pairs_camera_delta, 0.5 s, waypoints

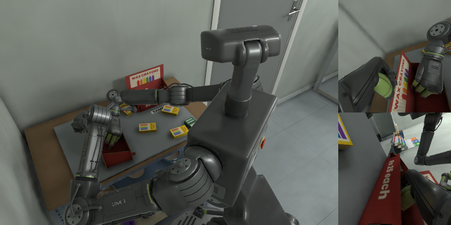R -263 150 1137, -40 90 20, 45 38 -81, 0, tips 21 44 80, 17 48 125, 6 43 75, -10 41 66, -22 39 59. L -310 71 1026, -5 61 79, 81 48 -32, 0, tips 21 -44 80, 17 -46 124, 6 -44 74, -10 -40 66, -22 -38 60. Base. Camera 902, 0 -74 -67

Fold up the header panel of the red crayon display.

R: position x=+2 y=+10 z=+9 rotation rx=+0.9 ry=+0.5 rz=-0.6 thumb thumb_x=+1 thumb_y=+1 thumb_z=+1 index index_x=+1 index_y=-2 index_z=-1 middle middle_x=+0 middle_y=+0 middle_z=+0 ring ring_x=+0 ring_y=+0 ring_z=+0 little little_x=+0 little_y=-1 little_z=+0 | L: position x=+6 y=+0 z=+3 rotation rx=-0.1 ry=+0.2 rz=+0.0 thumb thumb_x=+0 thumb_y=+0 thumb_z=+0 index index_x=+0 index_y=-3 index_z=+0 middle middle_x=+0 middle_y=+0 middle_z=+0 ring ring_x=+0 ring_y=+1 ring_z=+1 little little_x=+0 little_y=+0 little_z=+0 | base forward=+0 left=+0 turn_left=+0.0
